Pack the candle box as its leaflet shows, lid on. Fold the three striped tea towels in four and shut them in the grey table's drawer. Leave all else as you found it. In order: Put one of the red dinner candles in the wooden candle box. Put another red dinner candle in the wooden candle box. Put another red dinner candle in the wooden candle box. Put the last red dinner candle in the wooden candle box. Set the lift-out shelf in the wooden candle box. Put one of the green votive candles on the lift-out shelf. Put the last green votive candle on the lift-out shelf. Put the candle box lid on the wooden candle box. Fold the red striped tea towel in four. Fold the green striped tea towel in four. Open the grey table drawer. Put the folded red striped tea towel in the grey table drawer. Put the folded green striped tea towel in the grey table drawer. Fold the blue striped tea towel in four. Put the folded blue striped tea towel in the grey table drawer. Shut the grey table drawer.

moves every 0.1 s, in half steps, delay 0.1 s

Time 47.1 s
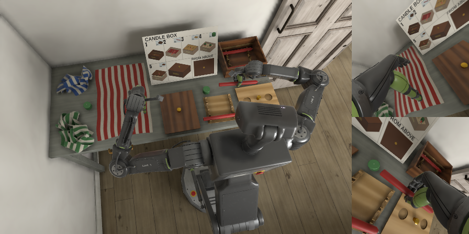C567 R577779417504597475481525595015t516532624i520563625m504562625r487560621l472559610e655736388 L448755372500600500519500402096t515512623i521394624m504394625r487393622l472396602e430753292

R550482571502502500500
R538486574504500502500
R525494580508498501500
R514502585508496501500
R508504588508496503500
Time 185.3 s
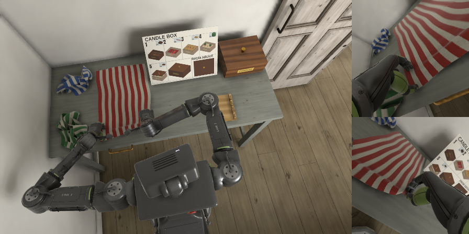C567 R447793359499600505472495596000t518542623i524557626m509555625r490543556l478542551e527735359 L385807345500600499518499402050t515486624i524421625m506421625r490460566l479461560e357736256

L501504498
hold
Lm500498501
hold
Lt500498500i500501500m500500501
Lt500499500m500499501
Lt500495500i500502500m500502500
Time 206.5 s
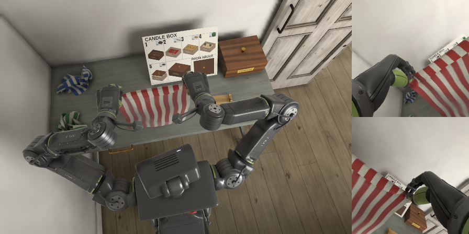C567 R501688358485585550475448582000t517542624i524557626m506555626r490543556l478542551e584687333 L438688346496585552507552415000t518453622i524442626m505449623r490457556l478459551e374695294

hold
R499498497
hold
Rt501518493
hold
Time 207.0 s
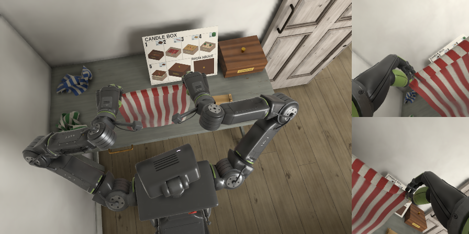C567 R501688358485585550475448582000t517542624i523557626m506555626r490543556l478542551e584687333 L437688346496585552507552415000t518453622i524442626m505449623r490457556l478459551e374695294

hold
hold
hold
hold
R502504501 L499502502
R500508506 L499508508
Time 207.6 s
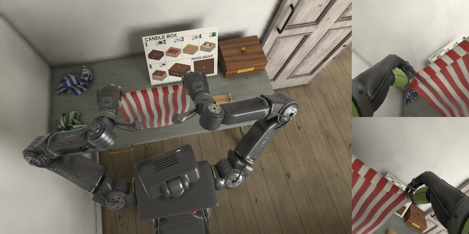C567 R501688358485585550475448581000t517542624i523557626m506555626r490543556l478542551e584687333 L437688346496585552507552415000t518453622i524442626m505449623r490457556l478459551e373696294

R498516516 L498518516
R496524524 L496526524
R494532530 L494530530
R494536534 L494534534
R494536536 L494536536
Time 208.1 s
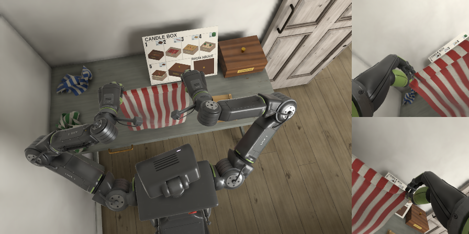C567 R500696366485585550475448582000t517542624i523557626m506555626r490543556l478542551e585692336 L436696354496585552507552415000t518453622i524442626m505449623r490457556l478459551e372701296

R494534536497500501500 L494536536498500499500
R494534536 L494534534
R494534536498500499500e500518511 L494534536498500499500
R494534536e498516510 L494534536
R494534536498500499500 L494534536498500499500
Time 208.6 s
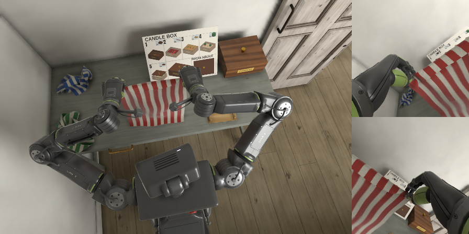C567 R497706377486586548475450583000t517542624i523557626m506555626r490543556l478542551e585698340 L434706365496586550507550414000t518453622i524442626m505449623r490457556l478459551e370708299

R494534536 L494534536
R494536536498500499500 L494534536498500499500
R494534536 L494534536
R494534536498500499500 L494534536497500501500e500514506
R494536534496500498500 L494536534
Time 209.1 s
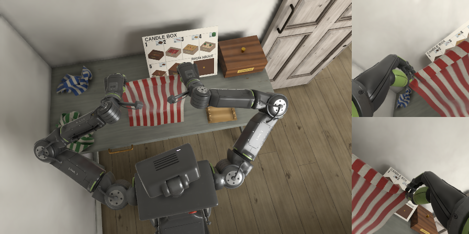C567 R495717388487588546475452584000t517542624i523556626m506555626r490543556l478542551e584704344 L432717376496588548507548413000t518453622i524442626m505449623r490457556l478459551e370714301

R494536534496500500500 L495536533498500499500
R495536533497500501500 L493538534496500498500
R493538532496500498500 L493538534494500500500
R493538534496500498500 L495536533
R494538534496500498500 L495536533496500498500
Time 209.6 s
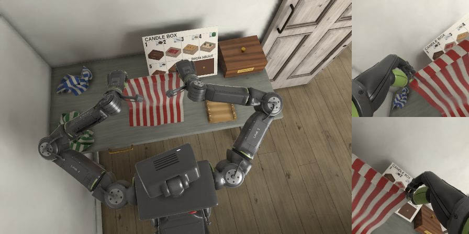C567 R494728398488590543474456586000t517542624i523556626m506555626r490543556l478542551e582709347 L430728386496590544507544411000t518453622i524442626m505449623r490457556l478459551e371719304

R495538533496500498500 L495538533496500498500
R495536533496500500500 L495536533496500500500
R495536533496500500500 L495538533496500500500
R493538532496500498500 L494538534496500500500
R493538534496500498500 L493538534496500500500
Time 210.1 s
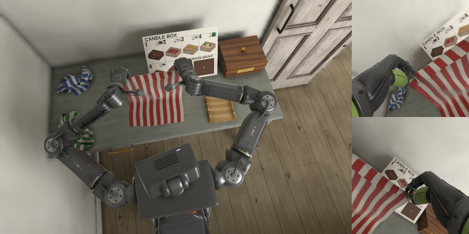C567 R492739408489592538474460588000t517541624i523556626m506555626r490543556l478542551e579715350 L428739396496592539507540408000t518453622i524442626m505449623r490457556l478459551e373724308

R494538534496500498500 L493536534496500498500e508512512
R495538533496500498500 L493536532496500498500e510508513
R493536532496500500500 L493536532496500498500
R495532528496500500500 L495534528496500500500
R496528524498500499500e486504507 L496528524
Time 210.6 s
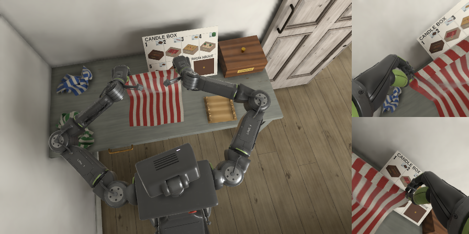C567 R490750417490594534473465590000t517541624i523556626m506555626r490543556l478542551e575720353 L426750405497594535507535407000t518453622i524442626m505449623r490457556l478459551e375728312

R498520516498500499500e489504506 L498518516
R499508508 L499510508498500499500
R499502502 L501504503
hold
R501498498
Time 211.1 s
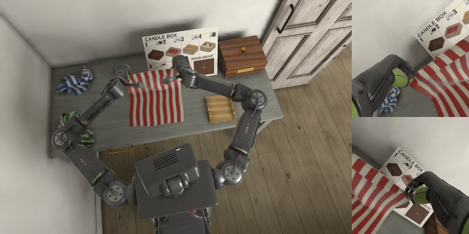C567 R489753420490594533473466590000t517541624i523556626m506555626r490543556l478542551e573721354 L426753408497594534508534406000t518453622i524442626m505449623r490457556l478459551e377729313

hold
hold
hold
hold
hold
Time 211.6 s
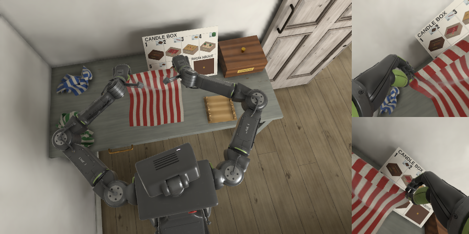C567 R489753420490594533473466590000t517541624i523556626m506555626r490543556l478542551e573721354 L426753408497594534508534406000t518453622i524442626m505449623r490457556l478459551e377729313

hold
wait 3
R502498496
R501500492 L500500494
R502504486498502499500 L501504487
R502510475 L502510479498500499500
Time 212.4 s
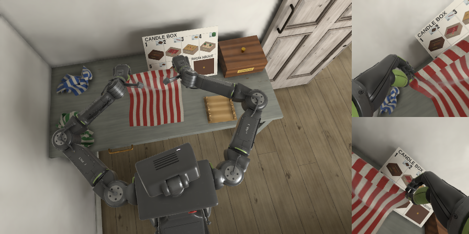C567 R489754419490594533473466590000t517541624i523556626m506555626r490543556l478542551e574721354 L426754408497594534508534406000t518453622i524442626m505449623r490457556l478459551e376729313

R502514464498502499500 L503516471
R505518457496504498500 L504522463496498500500
R505522450496504498500 L504526458494500500500
R503524450496504498500 L503528460494500500500
R503524451494504498500 L503528462494500500500
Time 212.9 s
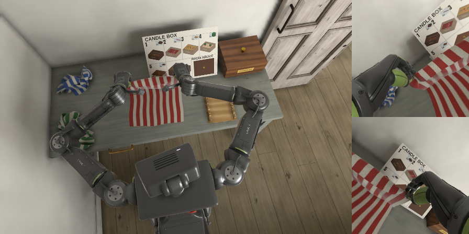C567 R490759408492595531476468592000t517541624i523556626m506555626r490543556l478542551e576722353 L427760399498595531508531405000t518453622i524442626m505449623r490457556l478459551e373732309

R502526453494504498500 L504530463494500500500
R504530454494504500500 L503532462494500500500
R503532456492502499500 L504532465492500499500
R505532457491502496500 L506534466491500501500
R504534458493504497500 L506532466491500501500
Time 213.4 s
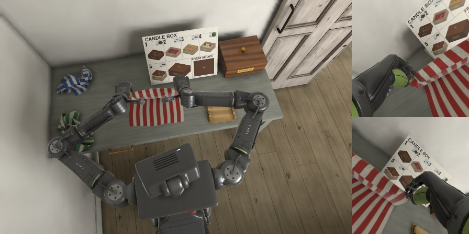C567 R491768396494597525479474594000t517541624i523556626m506555626r490543556l478542551e576725353 L427769389498597524508524403000t518453622i524442626m505449623r490457556l478459551e370735305

R502536458492502499500 L504534465492500499500
R502534458492502499500 L503534467492500499500e492506488
R504534458492502499500 L503534467492500499500e492504488
R504536458492502499500 L505534467492500499500
R503538462491504496500 L504536469491500501500
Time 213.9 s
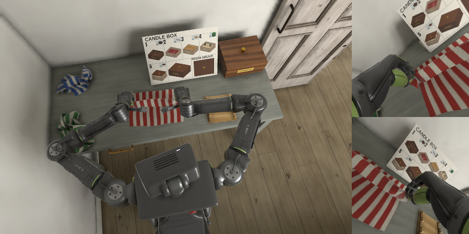C567 R492778384496598518480482596000t517541624i523556626m506555626r490543556l478542551e576730354 L428779380499599517509517402000t518453622i524442626m505449623r490457556l478459551e368738302

R502542464491502496500 L502540473491500501500
R502542468492500499500 L504540476492500499500
R501544470492500499500 L504540476492500499500
R501544470492500499500 L503540477492500499500
R502540475492500499500 L504538480494500500500
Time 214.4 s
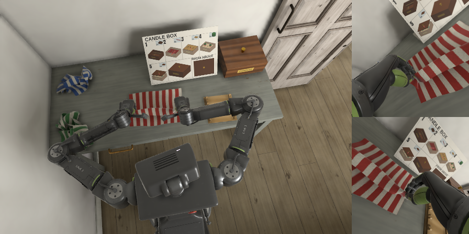C567 R492790375499600510482490598000t517541624i523556626m506555626r490543556l478542551e574736355 L429791372499600509509509401000t518453622i524442626m505449623r490457556l478459551e368743300

R501534481492500499500e493510501 L502532484496500500500
R502526486 L503520488496500500500
R502514490 L502512490
hold
hold
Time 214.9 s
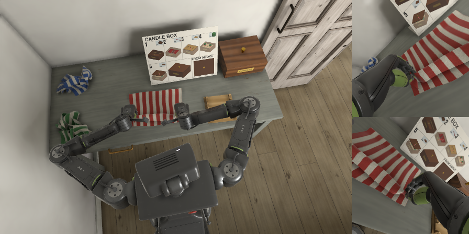C567 R492798371499600505482495598000t517541624i523556626m506555626r490543556l478542551e573738355 L429798369499600505509505401000t518453622i524442626m505449623r490457556l478459551e368745299

R501498498
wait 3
R501500498 L501502498
R501504498 L501506498
R501512498 L501512498
R501518498 L501516498
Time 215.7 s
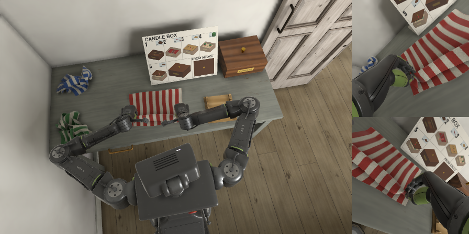C567 R492799371499600505482495598000t517541624i523556626m506555626r490543556l478542551e573739355 L429799369499600505509505401000t518453622i524442626m505449623r490457556l478459551e368746299

R503518499 L501518498
R503518499 L501518498
R503514499 L501512498
R501508498i498489496 L501508498m500505498
Rt500512495i499492497m500494496r500500502l500499501 Lt499494497i498510496m500502498r500501502l500500501
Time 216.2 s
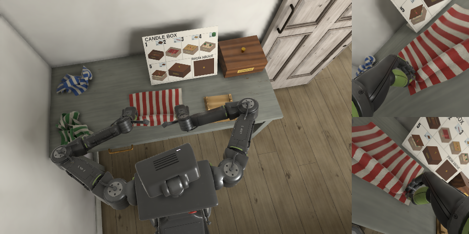C567 R492804371499600505482494598000t517541624i523556626m506555626r490543556l478542551e573742355 L429804369499600505509505401000t518453622i524442626m505449623r490457556l478459551e368748299

Rt499501498i500498498m500500498r500499504l501497503 Lt498505501i499504498m501496501r500501503l500501503
Rt498494500i500502499m501504499r500499506l501498507 Lt497512502i500500499m501492501r500502508l500501505
Rt498493501i500503500m500504500r500499504 Lt497514503i499499499m501492502r500502507l500501504
Rt498493502i500504501m500504501l500500504 Lt496513503m501493502
Rt499493501i500506501m500506501r500500502 Lt499509501i500495500m500494501r500500502l500500502
